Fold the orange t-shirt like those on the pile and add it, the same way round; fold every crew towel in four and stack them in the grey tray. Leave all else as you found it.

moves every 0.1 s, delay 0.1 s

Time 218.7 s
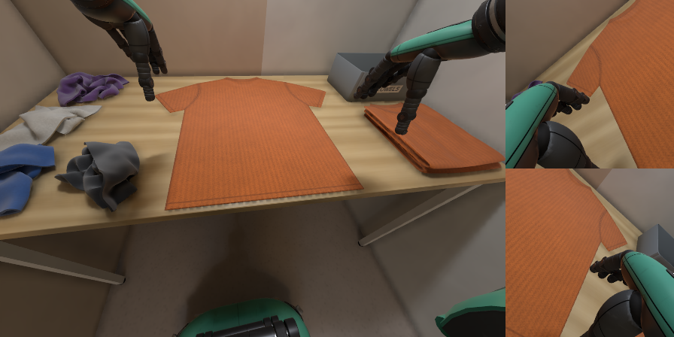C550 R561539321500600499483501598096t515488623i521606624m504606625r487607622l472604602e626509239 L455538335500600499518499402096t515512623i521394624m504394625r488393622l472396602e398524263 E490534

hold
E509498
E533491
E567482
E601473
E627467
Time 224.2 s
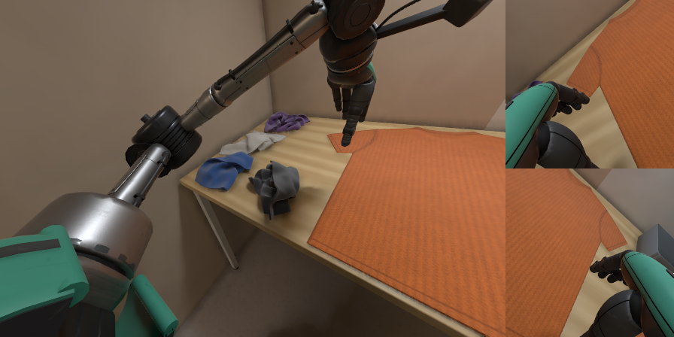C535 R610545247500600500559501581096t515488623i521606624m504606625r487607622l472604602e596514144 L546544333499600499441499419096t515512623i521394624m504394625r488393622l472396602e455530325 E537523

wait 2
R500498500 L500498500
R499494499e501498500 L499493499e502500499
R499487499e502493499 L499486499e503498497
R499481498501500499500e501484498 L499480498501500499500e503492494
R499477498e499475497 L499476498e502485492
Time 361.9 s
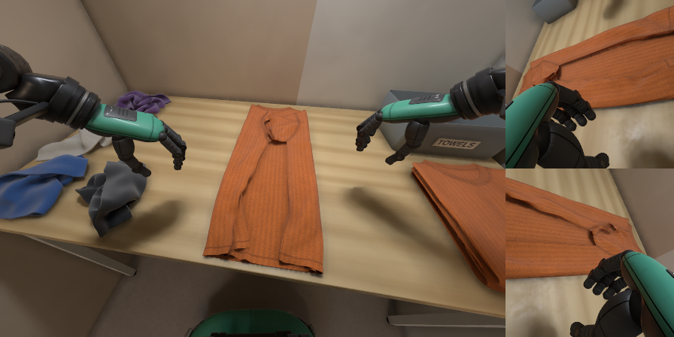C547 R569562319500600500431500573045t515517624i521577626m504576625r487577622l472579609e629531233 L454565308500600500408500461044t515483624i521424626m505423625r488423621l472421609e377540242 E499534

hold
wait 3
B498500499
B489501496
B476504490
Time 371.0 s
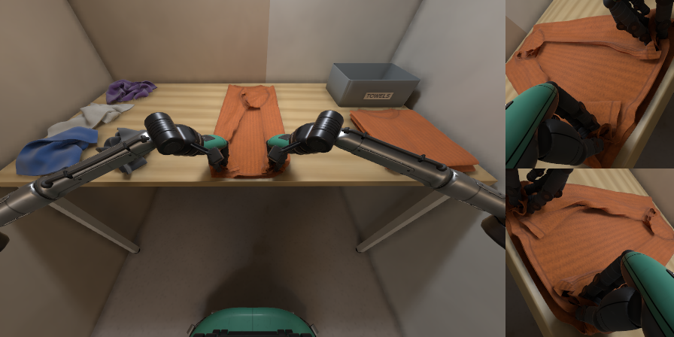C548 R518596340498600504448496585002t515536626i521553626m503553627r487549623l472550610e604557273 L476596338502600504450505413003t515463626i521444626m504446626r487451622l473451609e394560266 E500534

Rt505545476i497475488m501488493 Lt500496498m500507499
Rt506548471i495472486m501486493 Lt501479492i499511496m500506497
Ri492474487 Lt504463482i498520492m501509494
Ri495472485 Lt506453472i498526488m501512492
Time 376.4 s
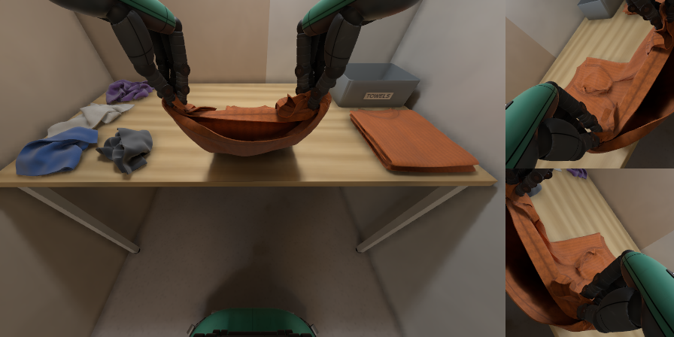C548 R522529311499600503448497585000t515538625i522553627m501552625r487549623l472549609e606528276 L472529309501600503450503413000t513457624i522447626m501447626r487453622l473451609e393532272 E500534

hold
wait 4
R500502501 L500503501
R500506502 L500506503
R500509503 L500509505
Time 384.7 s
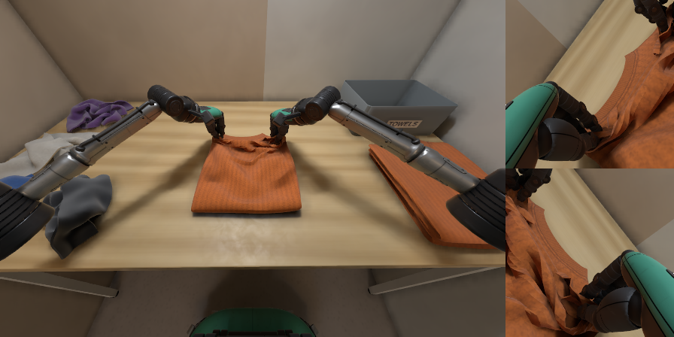C548 R520591367493599512451486586000t515538625i522553627m501552625r487549623l472549609e595556280 L471591369507599512448514415000t513457624i522447626m501447626r487453622l473451609e405559276 E500534

Rt500492499i500514500m501516500r499520501l498522502 Lt503513500i499485500m503483500r499478501l498480501
Rt500478500i500522499m500520500r500528501l501526499 Lt502526500i499477500m503478500r500475500l500477500
Rt499474500i499523498m501518500r501520499 Lt502531501i500478500m502480500r501486499l502481499
Rt500483500i499513499m501512500r501509498 Lt500519500i500488499m501490499r501490499
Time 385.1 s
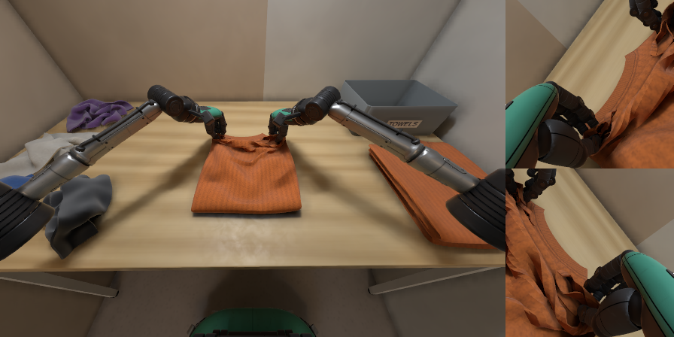C548 R520591367493599512451486586017t515533624i522564626m503566625r486567624l470569611e595556280 L471591369507599512448514415016t515465624i521435626m503433626r487433623l470433611e405559276 E500534

Ri500504500m500505500l501504500 Lt500506500i500497500m500497500l501494499
Rt500499500i500499500 Li500501500
Rt500501500l500501500 Lr500499500
Rt500501500
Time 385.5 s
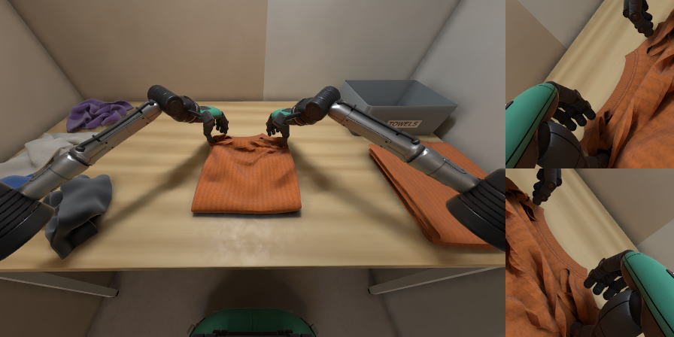C548 R520591367493599512451486586044t515517624i521576625m504577625r487576622l472579609e595556280 L471591369507599512448514415044t515483624i521424625m504423625r488423622l472421609e405559276 E500534

hold
R499500500 L500500500
L501501500
R498500501 L502501501
R498500502 L502501502
R498501503 L502500503
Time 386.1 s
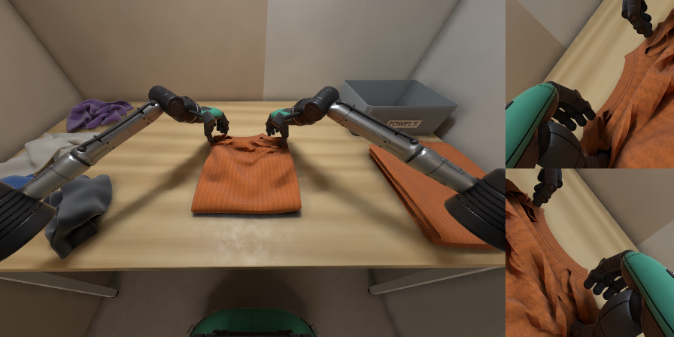C548 R520591368493599512451486586044t515517624i521576625m504577625r487576622l472579609e594556280 L472591369507599512448514415044t515483624i521424625m504423625r488423622l472421609e405559276 E500534

R498501503 L502500503
R498501504 L502500504
R498500505 L502500505
R498500505 L502501505
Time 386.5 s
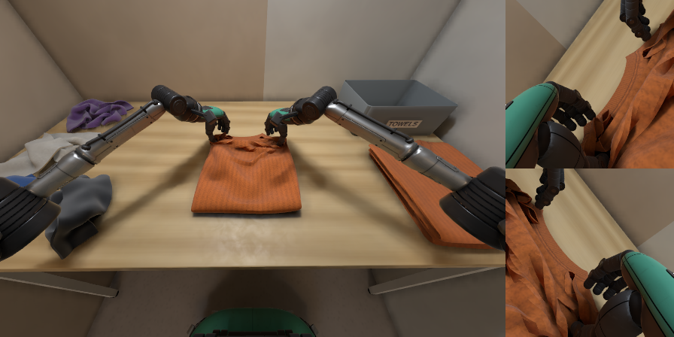C548 R519592369493599512451486586044t515517624i521576625m504577625r487576622l472579609e593556281 L472592371507599512448514415044t515483624i521424625m504423625r488423622l472421609e407559277 E500534

R498500505 L502501505
R497500506e496496504 L503500506
R497500507 L502499507
R498500508 L502500508
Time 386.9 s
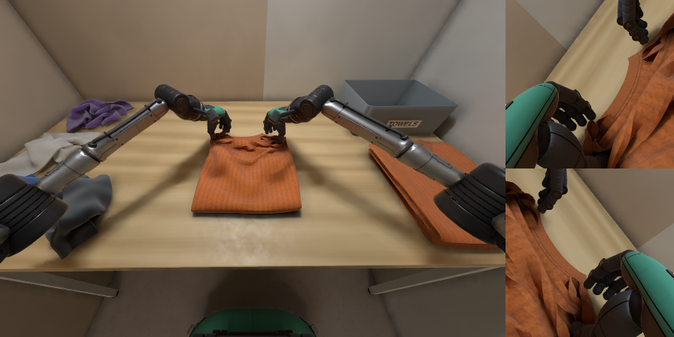C548 R518592372493599512451486586044t515517624i521576625m504577625r487576622l472579609e591555283 L473592373507599512448514416044t515483624i521424625m504423625r488423622l472421609e409559279 E500534

R498500509 L502500509
R497500511 L503500511
R497500512 L502500512
R498500512 L502500513
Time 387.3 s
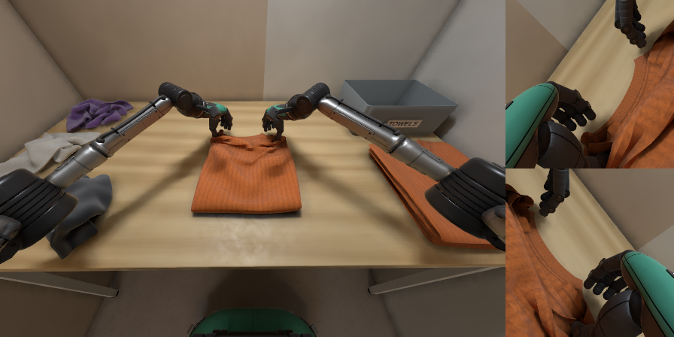C548 R517592375493599512451486586044t515517624i521576625m504577625r487576622l472579609e588555285 L474592377507599512448514415044t515483624i521424625m504423625r488423622l472421609e412558281 E500534

R498500512 L501500512
R498499510 L501500510
R499499508 L501500507
R499499505 L501499505
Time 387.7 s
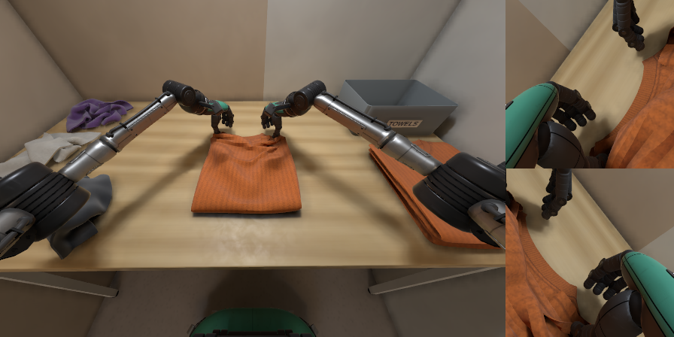C548 R516592380493599512451486586044t515517624i521576625m504577625r487576622l472579609e583554287 L475592382507599512448514415044t515483624i521424625m504423625r488423622l472421609e416557284 E500534

hold
R500500501 L500499501
hold
hold
hold
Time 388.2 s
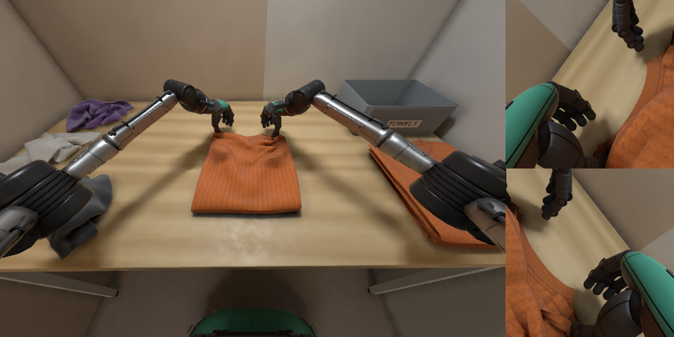C548 R516592382493599512451486586044t515517624i521576625m504577625r487576622l472579609e582554287 L475592383507599512448514415044t515483624i521424625m504423625r488423622l472421609e418557284 E500534

hold
R500494501 L500494501
R501487502 L499487502
R503478503 L496478503
R507473503 L493473502e497486503
R512471501 L488471500e492485501
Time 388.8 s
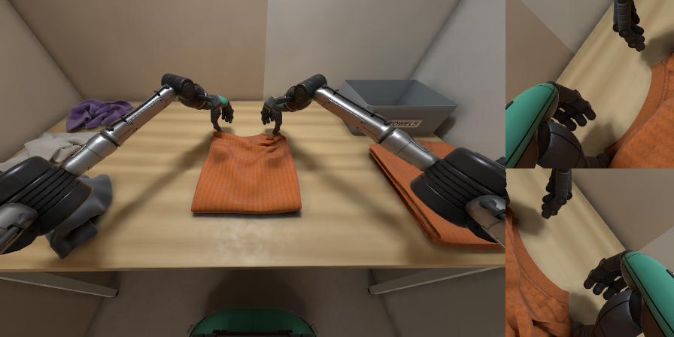C548 R517588382493599512451486586044t515517624i521576625m504577625r487576622l472579609e582552288 L474588384507599512448514416044t515483624i521424625m504423625r488423622l472421609e418555285 E500534

R517473498 L483474496
R524476494 L476477492
R529479490 L471478489
R534483487 L466482486
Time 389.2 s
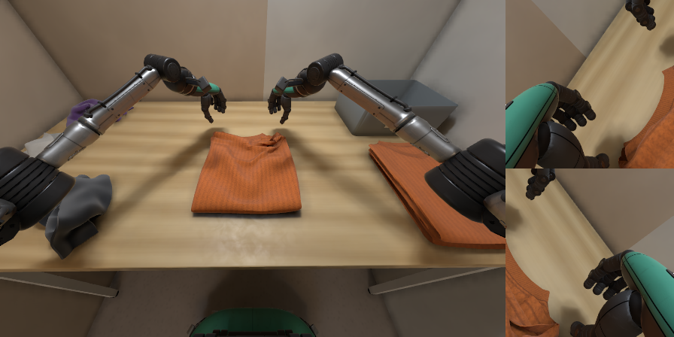C548 R523577382493599512451486586044t515517624i521576625m504577625r487576622l472579609e586548287 L468577383507599512448514415044t515483624i521424625m504423625r488423622l472421609e413550284 E500534

R535487485e529495485 L465487483
R530492487 L471492485
R521496491 L480497489
R510498496 L490499495
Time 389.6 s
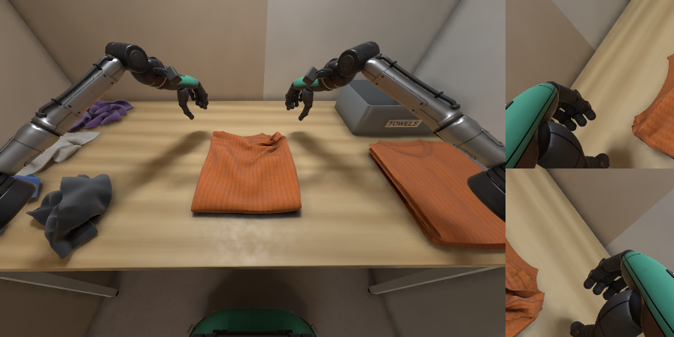C548 R536572377493599512451486586044t515517624i521576625m504577625r487576622l472579609e597546281 L456572377507599513449514415044t515483624i521424625m504423625r488423622l472421609e403550278 E500534

L496500498
hold
hold
R499500499t500503500i500498500m500497500r500497500l500497500
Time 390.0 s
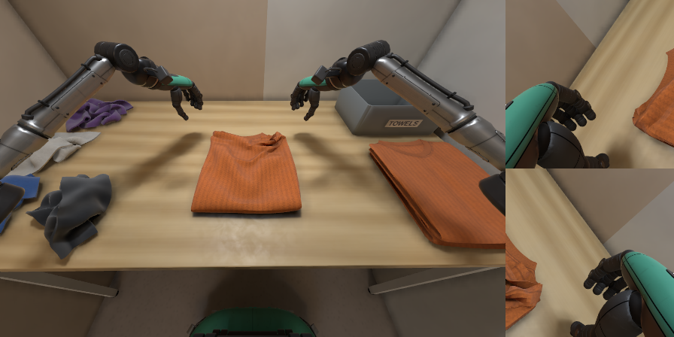C548 R539571376493599512451486586044t515517624i521576625m504577625r487576622l472579609e599546280 L452571375507599512448514416044t515483624i521424625m504423625r488423622l472421609e401550276 E500534

R499500498t500508500i500492500m500491500r500492500l500491500
R497500496t500512500i500488500m500488500r500488500l500488500
R495500495500501499500t500511500i500488500m500488500r500489500l500488500
R493500493499502499500t500505500i500495500m500494500r500495500l500495500
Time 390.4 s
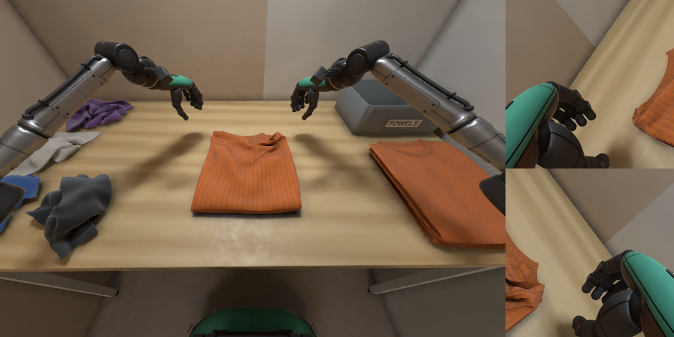C548 R539571375493599512451486586030t515524624i521569625m504569626r487569622l472571609e599546280 L452571375507599512448514415044t515483624i521424625m504423625r488423622l472421609e401550277 E500534

R492500492t500503500i500496500m500496500r500497500l500497500
R490500490499502500500t500502499
R489501489498502500500t501511496i500493498m500496498
R488502487498503499500t500501500i500499500m500499500
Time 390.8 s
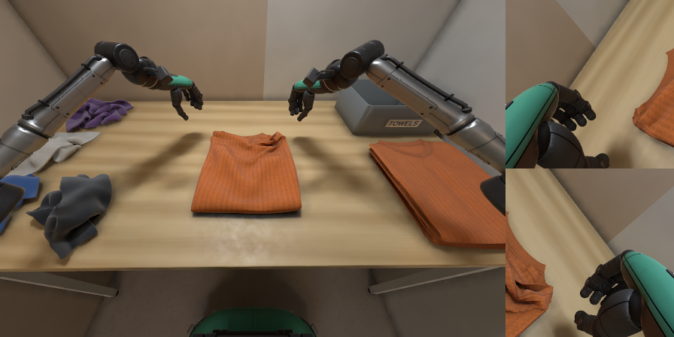C548 R535571371494599511454488588015t516531624i521561625m504561626r487562622l472564609e600547280 L452571375507599512448514415044t515483624i521424625m504423625r488423622l472421609e401550277 E500534

R486503486498503499500t500507498i500496499m500498499
R485504486498503499500t501511497i500494498m501497499
R484505486498503499500t499497501i500501500m500501500
R484507485497504499500i500505502m500503501
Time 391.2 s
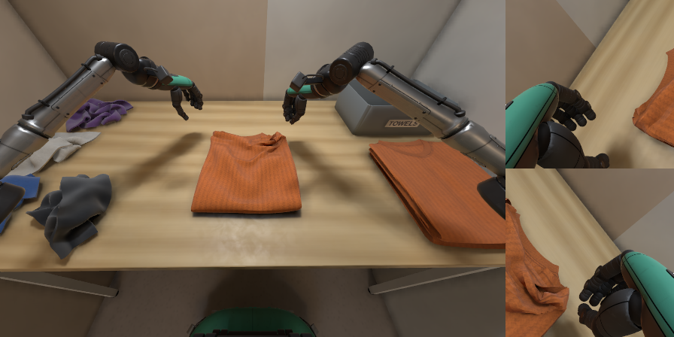C548 R529573366496600508457491590000t516542621i521555623m504558624r487562622l472564609e599547280 L452571375507599512448514415044t515483624i521424625m504423625r488423622l472421609e401550277 E500534

R484508485497504499500t499491503i500506502
R485508486497504499500
R485509488497504499500
R486510489497504499500
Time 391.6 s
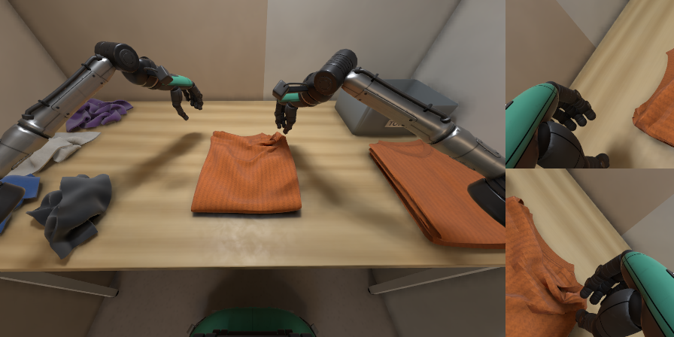C548 R523576360498600505463495593014t515532624i521561625m504561625r487562622l472564609e597548281 L452571375507599512448514415044t515483624i521424625m504423625r488423622l472421609e401550277 E500534

R487511490498504499500
R487511490498504499500
R487512491498504499500e492501504
R488515493498503499500
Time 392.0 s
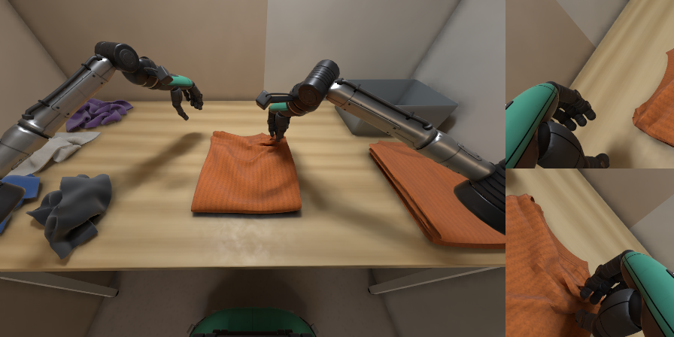C548 R518580356499600502467498594014t515532624i521561625m504561625r487562622l472564609e595550282 L452571375507599512448514415044t515483624i521424625m504423625r488423622l472421609e401550277 E500534

R488519494
R490522494
R492521496
R495515500
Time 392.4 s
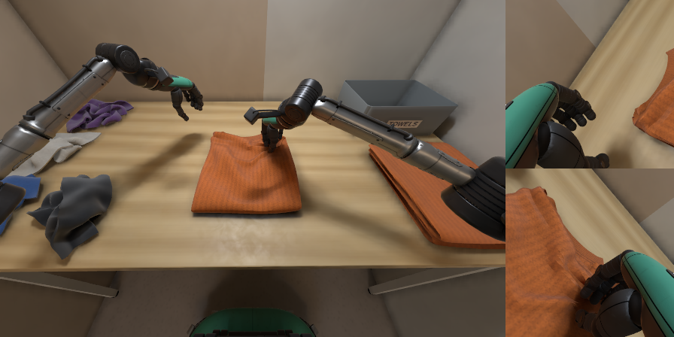C548 R514589353500600500470500595014t515532624i521561625m504561625r487562622l472564609e592553283 L452571375507599512448514415044t515483624i521424625m504423625r488423622l472421609e401550277 E500534

R497507505
R499501513
R499500521
R499500526
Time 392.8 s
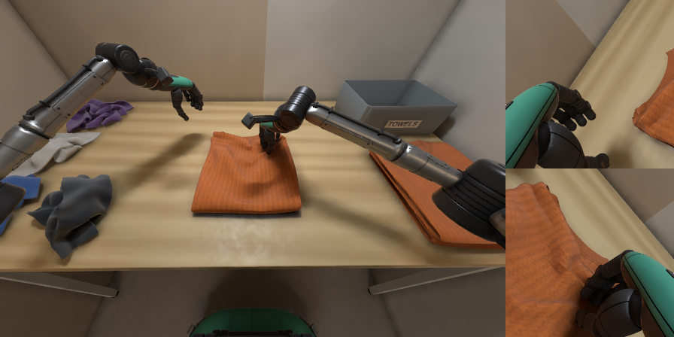C548 R512592355500600500470500595014t515532624i521561625m504561625r487562622l472564609e590554284 L452571375507599512448514416044t515483624i521424625m504423625r488423622l472421609e401550277 E500534

R499500527
R499499527
R499499527e483493509
R499500527
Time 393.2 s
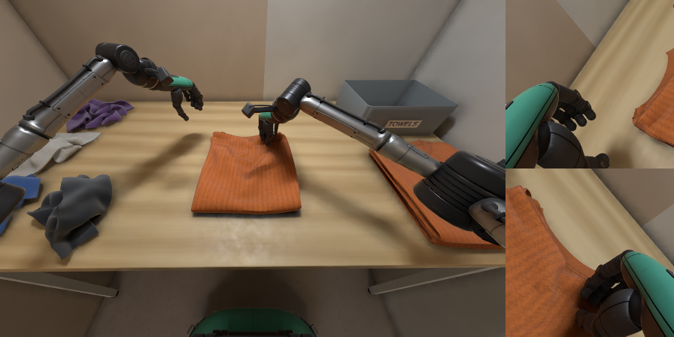C548 R512592368500600500470500595014t515532624i521561625m504561625r487562622l472564609e583553287 L452571375507599512448514415044t515483624i521424625m504423625r488423622l472421609e401550277 E500534

R499500527
R499501525
R499499523
R500499517
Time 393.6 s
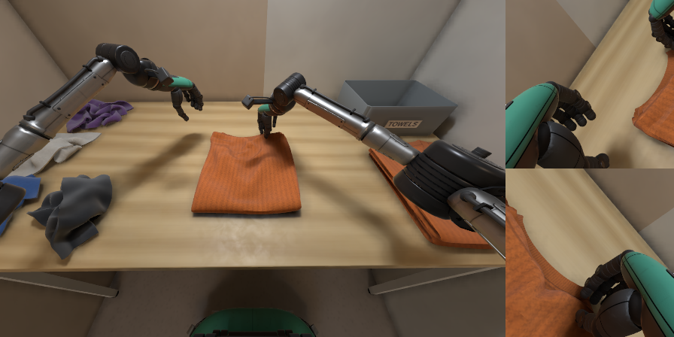C548 R511593379500600499470500595014t515532624i521561625m504561625r487562622l472564609e575551291 L452572375507599512448514415044t515483624i521424625m504423625r488423622l472421609e401550277 E500534

R500498510
R501495505
R502491503
R504487502
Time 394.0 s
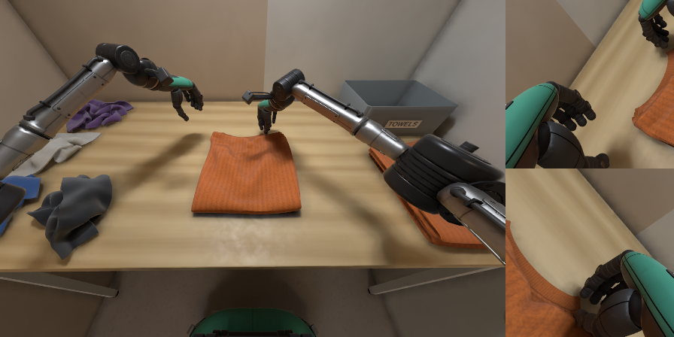C548 R511591383500600500470500595014t515532624i521561625m504561625r487562622l472564609e570550292 L452571375507599512448514415044t515483624i521424625m504423625r488423622l472421609e401550277 E500534

R504486501
R504486500
R504487500
R504488500
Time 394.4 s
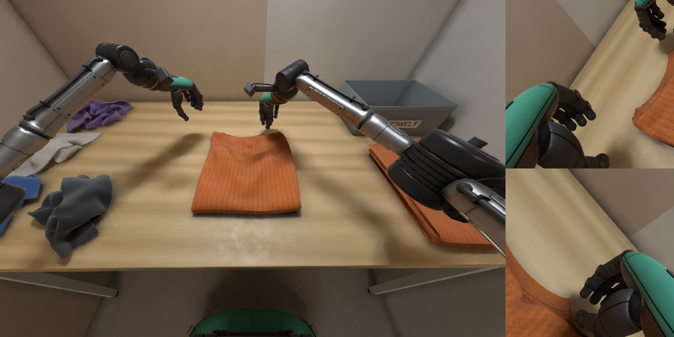C548 R513586383500600500470500595014t515532624i521561625m504561625r487562622l472564609e571548292 L452571375507599512448514415044t515483624i521424625m504423625r488423622l472421609e401550277 E500534

R503491500
R502494500
R501496500
hold
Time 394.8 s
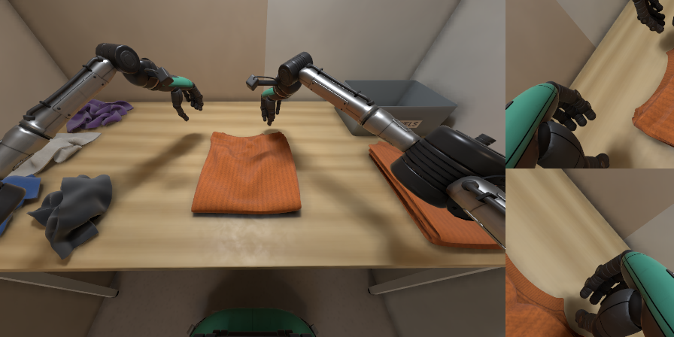C548 R514583384500600500470500595014t515532624i521561625m504561625r487562622l472564609e572546292 L452571375507599512448514415044t515483624i521424625m504423625r488423622l472421609e401550277 E500534

hold
hold
R501500499t500494500i500506500m500506500r500505500l500505500 L502501500499499500500t500505500i500494500m500494500r500494500l500494500
R502500497t500489500i500511500m500511500r500511500l500511500 L504502501499498500500
R503500495499500500500t500484500i500516500m500515500r500514500l500513500 L509505501498497501500t500505500
